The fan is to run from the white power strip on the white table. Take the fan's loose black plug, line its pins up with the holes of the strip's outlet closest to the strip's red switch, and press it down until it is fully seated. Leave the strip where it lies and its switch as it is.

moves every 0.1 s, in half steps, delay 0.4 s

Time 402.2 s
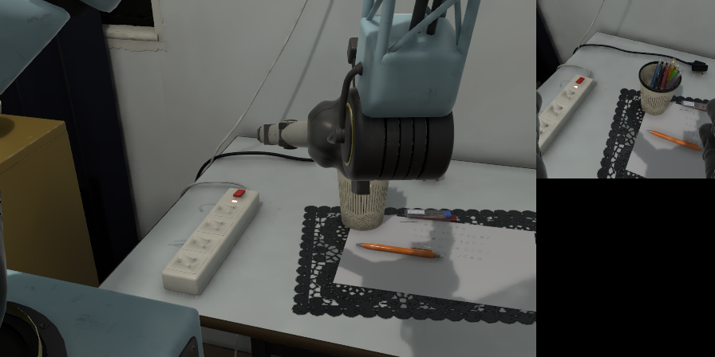C528 R520585439490541591600506508152t500408676i530590678m500590678r470590678e526444348

hold
Ri500503499r500503499
Ri500513494r500513494
Ri500520490r500520490
Ri500528483r500528483
Ri500522485r500522485
Ri500512491r500512491
Ri500506495r500506495
Ri500503497r500503497
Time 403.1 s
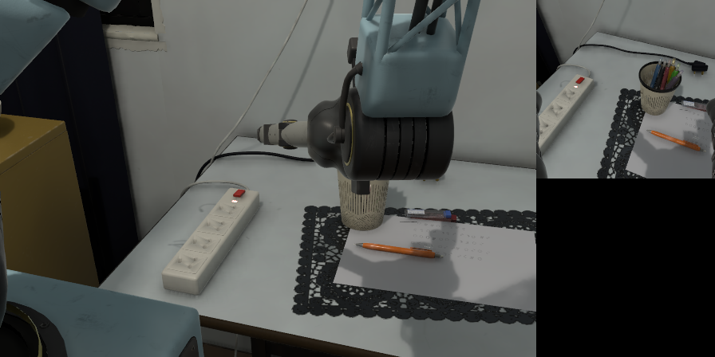C528 R520585439490541591600506508152t500408676i530606671m500590678r470606671e526444348

hold
R503500505t500504500m500497500
R506502513497500499500t500507500m500493500
R511504527493502500500t500510500m500490500
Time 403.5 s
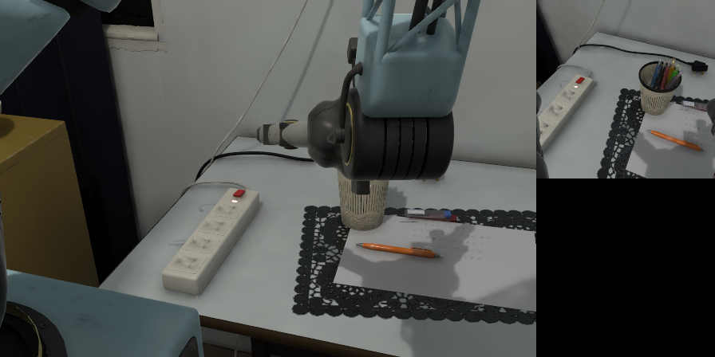C528 R520585439490541591600506508152t500407676i530623658m500590678r470623658e526444348

R518506541487504499500t500510500m500490500
R527510561482506498500t500510499m500490499
R536512579477506498500t500508499m500490499
R541514590474508498500t500507500m500490500e476500536
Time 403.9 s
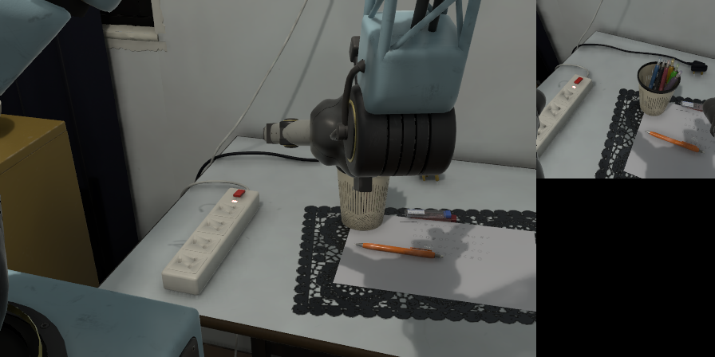C528 R521585441490542590600506508149t500413676i530621660m500585679r470621660e526444349

R543514592473508496500t500506500m500490500e482506538
R541514590475510495500t500507500m500489500e489512544
R541516590478510496500t500508500m500488500e492518549
R544524586479512495500t500508500m500488500e491528559
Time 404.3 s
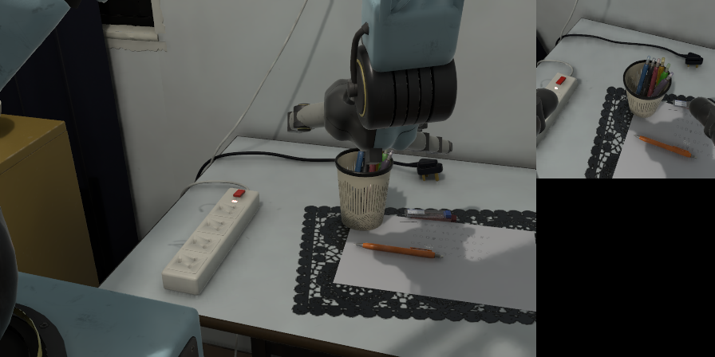C528 R527588456494554584600506503124t500424676i530621660m500571678r470621660e521443355

R545530585483514492500t500508500m500488500e486532569
R544534584484514491500t500508500m500489500e475536582
R546538582486514490500t500509499m500495500e462538591
R546538582488516489500t500509499m500495500e452542597
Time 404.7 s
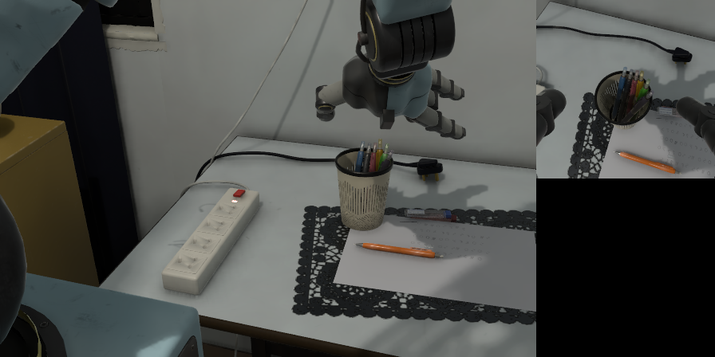C528 R537592475500567574600504496103t500432676i530621660m500558678r470621660e520447363

R546540580491516490500t500510500m500496500e446546599
R546546575489514488500t500509500e443554601
R546554572487512485500t500505500e445564597
R544564562484508484500t500508499i500502498m500487498r500502498
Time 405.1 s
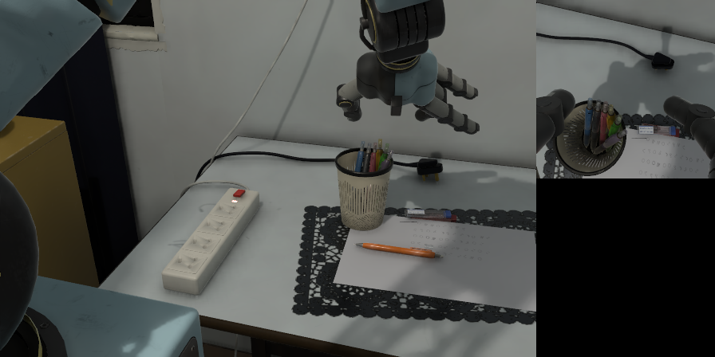C528 R547600493510575565599498486083t500441676i530621660m500547678r470621660e518455378

R543576546480504482500t500501500i500504497m500499500r500504497
R538574532480500482500t500503500m500502500
R527564523484498484500t500502501
R521548510488498489500
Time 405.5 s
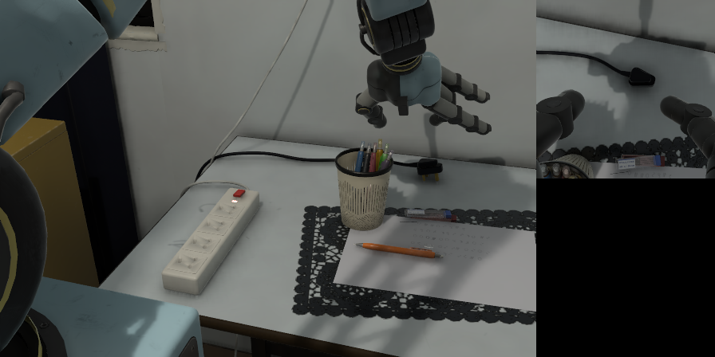C528 R557611509522579557597489478071t500449676i530621660m500543678r470621660e511467397

R514532503493498493500t500502500
R507516500497498495500
R500506500
hold
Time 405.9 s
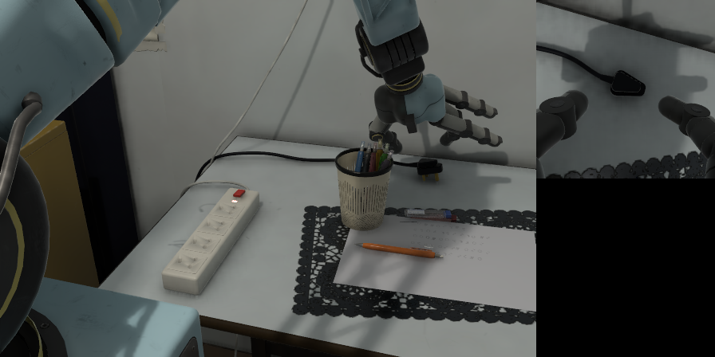C528 R564625516530583547595476481066t500453676i530624657m500542678r470624657e508483410

R502500499
hold
hold
R501504502497498502500
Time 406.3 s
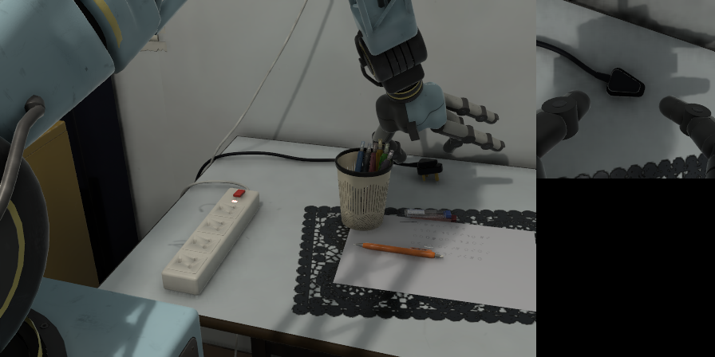C528 R565628516532584545595473483065t500454676i530625657m500543678r470625657e507488413

R505510504492498503500
R513520508489496505500
R513530513487494506500
R516536513490496507500
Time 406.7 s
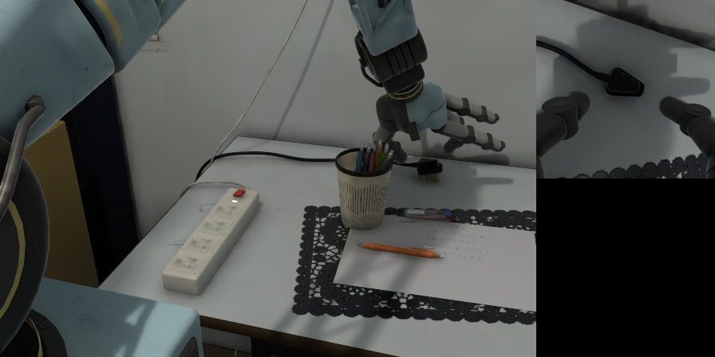C528 R565629516532584545595473483065t500454676i530625657m500543678r470625657e507488413

R512536514495498503500
R507528510
R502516506
R502506503
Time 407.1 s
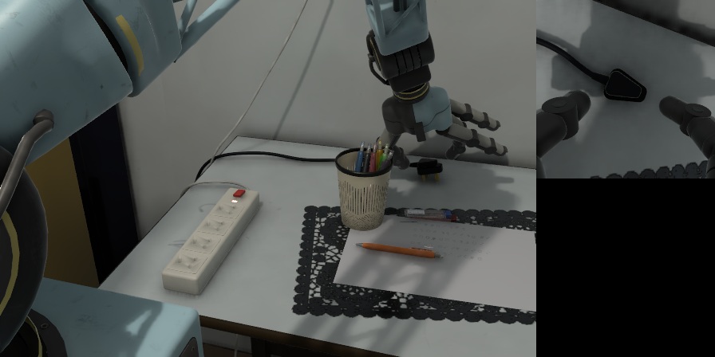C528 R568634518528588538596475488065t500454676i530625657m500543678r470625657e517495410

hold
R500500500
hold
Rt500502500m500499500
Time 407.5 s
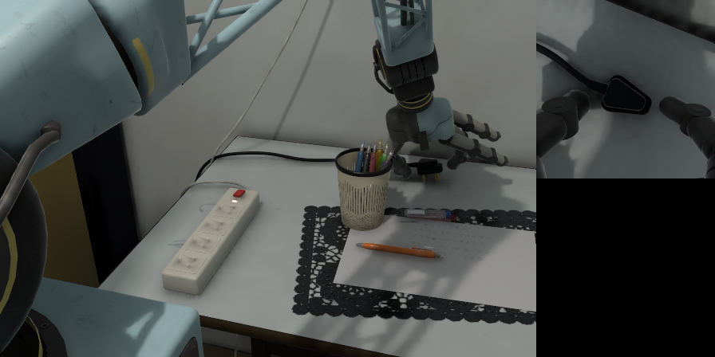C528 R569639520527589537596476489065t500454676i530625657m500543678r470625657e521503410

Rt500505500m500495500
Rt500509500m500492500
Rt500511500m500489500
Rt500507500m500494500
Rt500505499i500498502m500493499r500498502
Rt500510497i500493506m500484496r500493506
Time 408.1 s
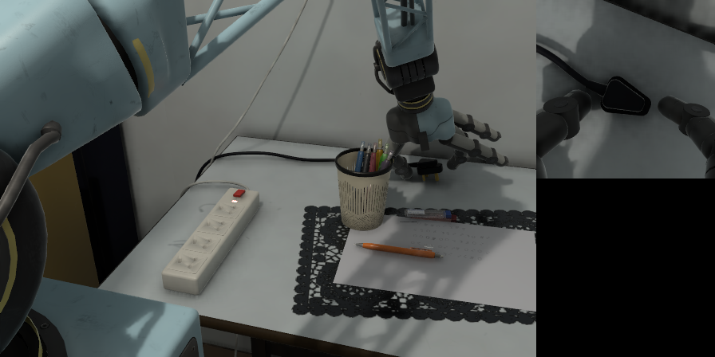C528 R569639520527589537596476489060t500457676i530625657m500540678r470625657e521503410

Rt500516495m500475492
Rt500517495i500492506m500475492r500492506
Rt500518496i500492506m500475492r500492506
Ri500492506r500492506
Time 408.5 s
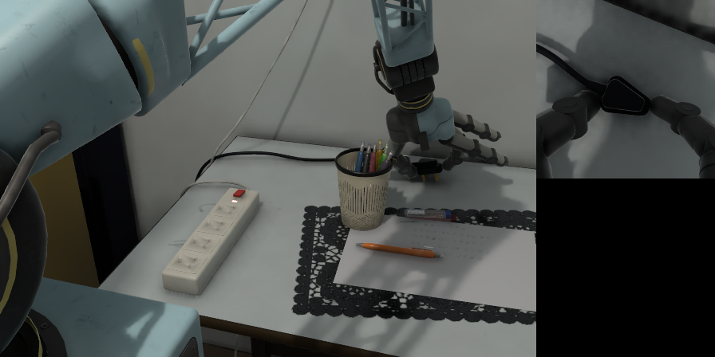C528 R569639520527589537596475489045t500464676i530624658m500533678r470624658e521503410

Ri500492505r500492505
Rt500517495i500492505r500492505
R499498498i500492505m500474492r500492505
R499492498i500492505r500492505
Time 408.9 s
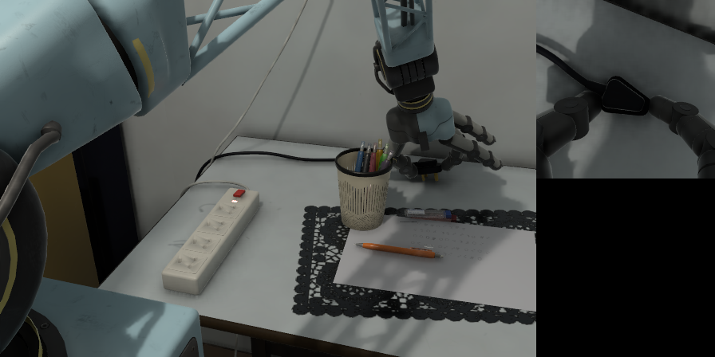C528 R569639520527589537596476489042t500466675i530614665m500531677r470614666e521503410

R496480498i500492504r500492504
R493462497500504500500
R487446495502508499500
R471440493502518496500i500496501r500496501e434436516
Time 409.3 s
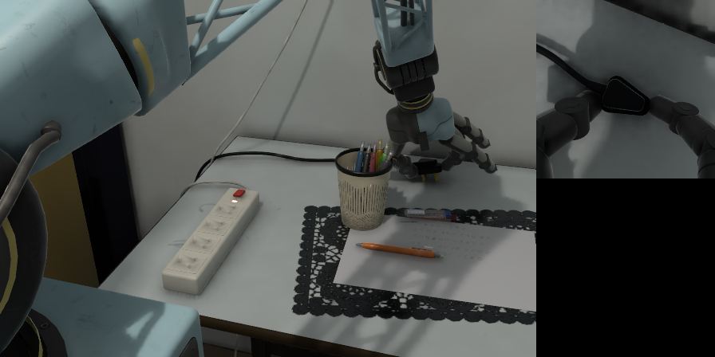C528 R569639520527589537596476489042t500466676i530604672m500531677r470604672e521503410

R459438494501528494500e399434532
R452444496503534493500e385444537
R453452495502536492500
R455456494502536492500
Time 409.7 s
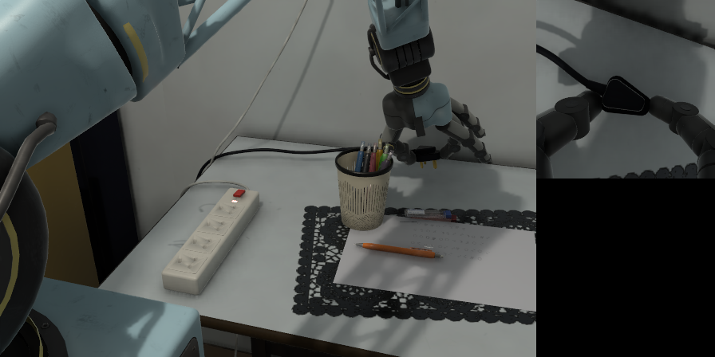C528 R567630519529588537596475484042t500466675i530597675m500531678r470597675e519496409

R452454496502534492500
R452456496502534492500e416480515
R453456495502536492500e429484512
R453458495502536492500e430490511
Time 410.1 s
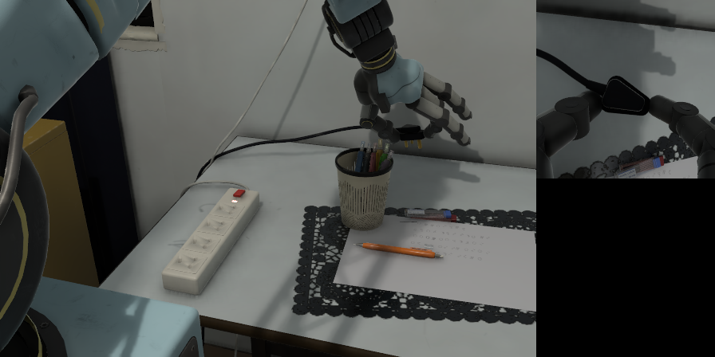C528 R557619517541586531588472461042t500466675i530594676m500531678r470594676e497484416

R453460495502536492500e431496513
R451466495503536493500e436500512
R447472492503534493500
R439486488501534494500e458508509
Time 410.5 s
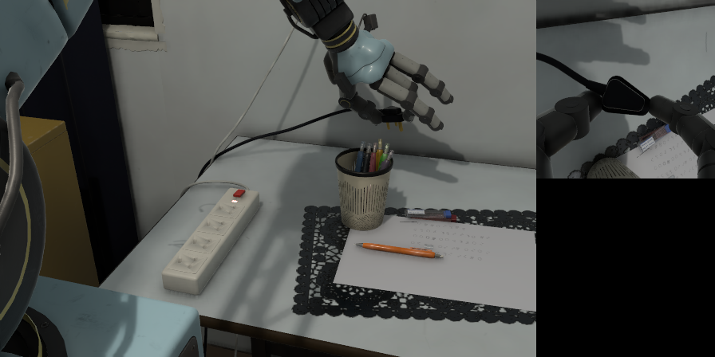C528 R548609516552583521574469440042t500466675i530594676m500531678r470594676e479478419

R433498487501536494500e466514511
R433510483502536496500e460520515
R427516482502536496500e455524516
R426516480502536496500e473524513
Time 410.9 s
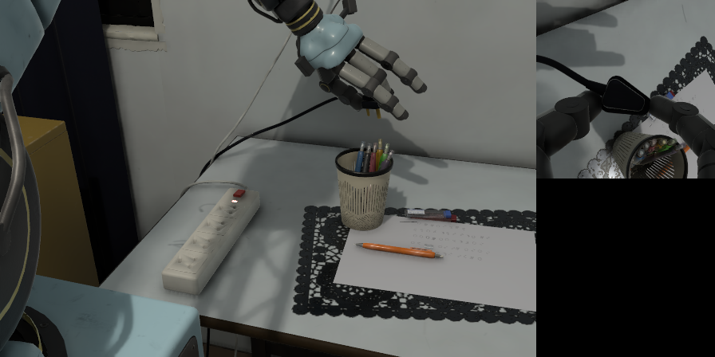C528 R537602514559580509555468423042t500466675i530594676m500531678r470594676e466477421

R427516482502536496500e482524512
R430516482501536497500e483526511
R427518482502534499500e490528514
R429518480503534498500e496526512
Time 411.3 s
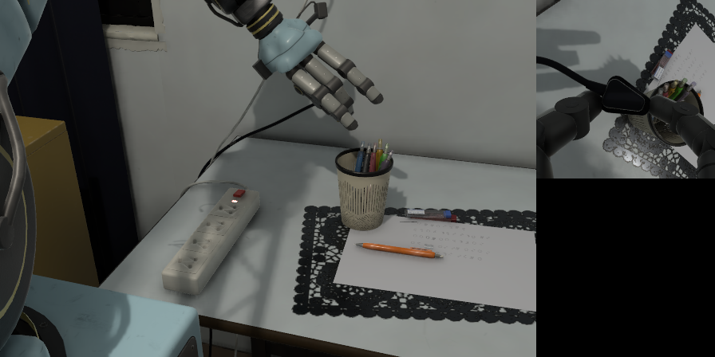C528 R522604510562578495532469411042t500466675i530594676m500531678r470594676e457480423

R431516479502536496500e502528513
R429516480501536497500e503532515
R429518480502536499500e506530513
R429516480503536498500e505530511
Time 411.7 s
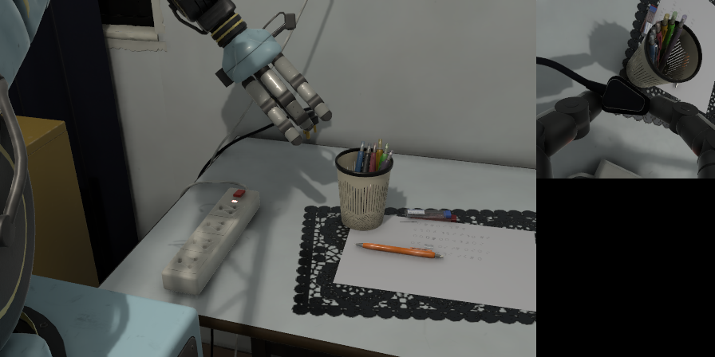C528 R506607506560578481508471405042t500466675i530594676m500531678r470594676e454485426

R429516480503536498500e509532513
R429516480502536499500e511532512
R433516480502536499500e515532512
R443514480503536498500e523528509
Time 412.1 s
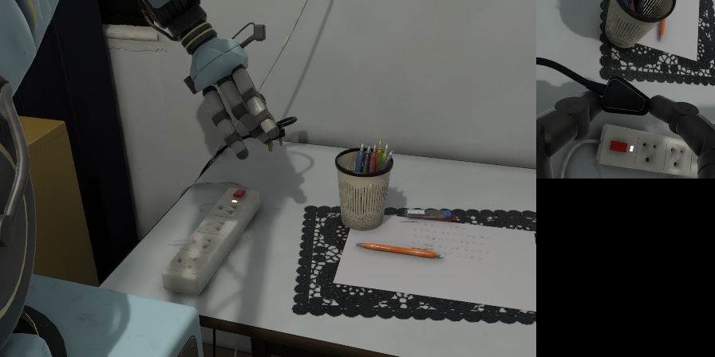C528 R491610501555577468482473405042t500466675i530594676m500531678r470594676e454490428

R455512480503534498500e529524507
R472512480504534499500e539520505
R488510482506536498500e544514501
R498506482506536498500e548510499
